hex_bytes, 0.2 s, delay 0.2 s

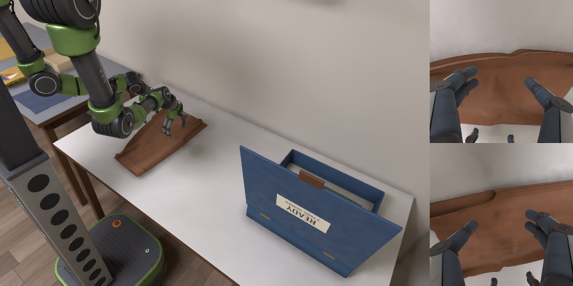R -171 889 1065, 0 100 0, -66 0 -75, 81, tips 0 -50 146, 12 48 147, -12 48 147. L -316 888 1177, -1 100 0, 59 1 81, 80, tips 0 49 146, 12 -48 147, -12 -48 147. Base. Camera 965, 1 67 74, 100 -2 0

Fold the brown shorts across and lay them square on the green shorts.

7E58048AB7FE8027F35B08008008008008008008008008007F27FC8AD8008008005C5800800800800800800800800800800800800
